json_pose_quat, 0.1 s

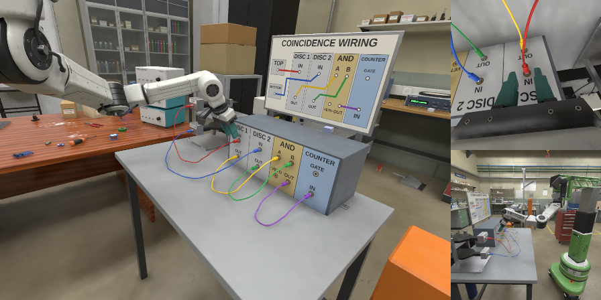R 950 -93 165, 49 -16 -86, 31 95 0, 31. Base. Camera 186 -531 457, 79 48 -39, 54 -84 5
{"arm": {"position": [0.950, -0.093, 0.165], "rotation": [0.265, 0.151, 0.951, -0.040], "gripper": 0.031}, "base": [0.000, 0.000, 0.000]}

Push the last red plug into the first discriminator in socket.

{"arm": {"position": [0.919, -0.082, 0.202], "rotation": [0.264, 0.151, 0.952, -0.040], "gripper": 0.052}}
